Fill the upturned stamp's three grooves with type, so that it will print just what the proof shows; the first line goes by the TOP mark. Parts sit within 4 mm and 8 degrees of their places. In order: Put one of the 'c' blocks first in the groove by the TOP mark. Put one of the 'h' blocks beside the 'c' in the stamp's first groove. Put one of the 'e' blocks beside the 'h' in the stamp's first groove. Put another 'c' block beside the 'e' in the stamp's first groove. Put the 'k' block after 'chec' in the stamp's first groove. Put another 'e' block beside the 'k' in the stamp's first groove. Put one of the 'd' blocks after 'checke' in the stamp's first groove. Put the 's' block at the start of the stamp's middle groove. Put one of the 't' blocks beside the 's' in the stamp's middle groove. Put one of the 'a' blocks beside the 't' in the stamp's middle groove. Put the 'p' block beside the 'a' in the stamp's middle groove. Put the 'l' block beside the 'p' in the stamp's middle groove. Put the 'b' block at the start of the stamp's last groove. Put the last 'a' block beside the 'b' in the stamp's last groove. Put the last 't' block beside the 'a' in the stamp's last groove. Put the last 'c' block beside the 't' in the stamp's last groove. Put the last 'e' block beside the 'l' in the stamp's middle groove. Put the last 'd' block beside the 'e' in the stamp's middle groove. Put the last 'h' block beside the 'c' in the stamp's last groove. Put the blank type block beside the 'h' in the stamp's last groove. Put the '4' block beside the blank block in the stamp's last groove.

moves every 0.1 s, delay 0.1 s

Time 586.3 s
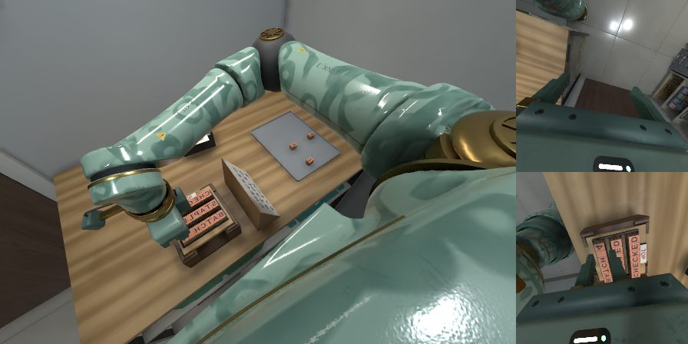C556 R455606282499600500441499581026e504546335 L367557204500600500424500435110e408490145 E460556

R519462534500500499540
R520469535500500500540
R515480524500500500540
R507489512500500500536
R501496503500500499500
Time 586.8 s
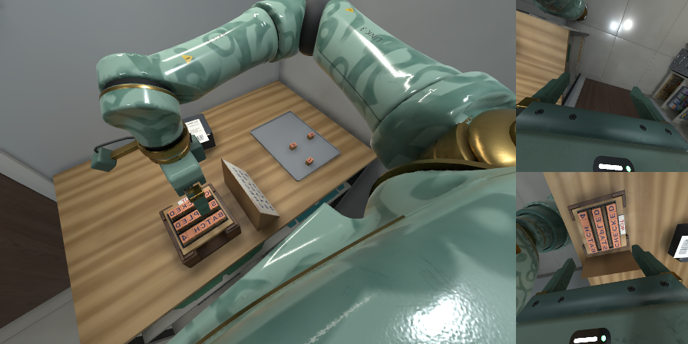C556 R463591297499600500441500581110e520533342 L367557204500600500424500435110e407490145 E460556

hold
hold
R501500500
hold
hold
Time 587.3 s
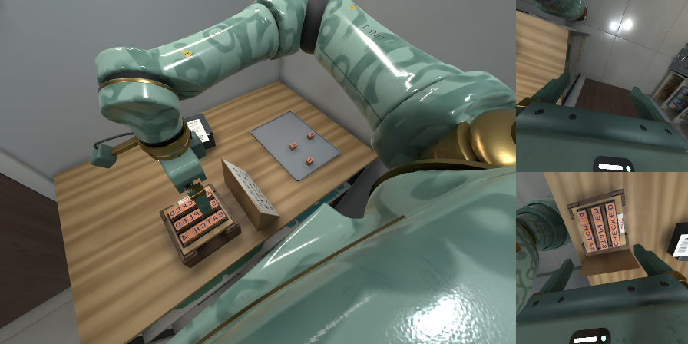C556 R463590297500600500441500581110e521532343 L367557204500600500424500435110e408490145 E460556

hold
hold
hold
hold
hold
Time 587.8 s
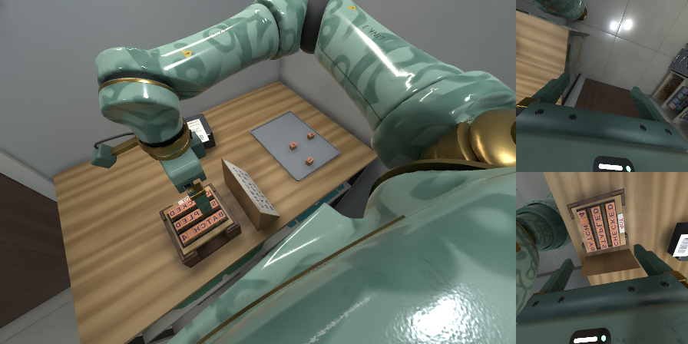C556 R463590297500600500441500581110e521532343 L367557204500600500424500435110e408490145 E460556

done
